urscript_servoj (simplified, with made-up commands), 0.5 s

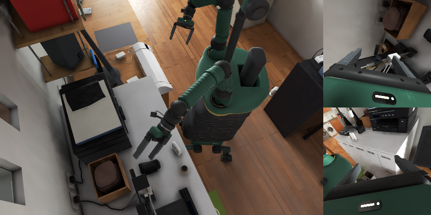R joints 49 -3 1 133 51 90 47, 332 -196 1389, 33 81 -49, 91 -40 -5, 110. L joints 47 13 -2 77 0 31 77, 482 677 1562, 56 64 -53, -51 -23 -83, 99. Torso joints 874. Camera 361 990 2575, 5 -48 -87, -100 -5 -3
right: servoj([0.8618, -0.0583, 0.0110, 2.3162, 0.8985, 1.5640, 0.8194])
right: rq_move(0)
left: servoj([0.8185, 0.2325, -0.0362, 1.3503, 0.0046, 0.5405, 1.3413])
left: rq_move(25)
set_torso([0.874])

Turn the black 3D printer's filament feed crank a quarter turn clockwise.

left: servoj([0.8194, 0.2325, -0.0362, 1.3504, 0.0058, 0.5429, 1.3403])
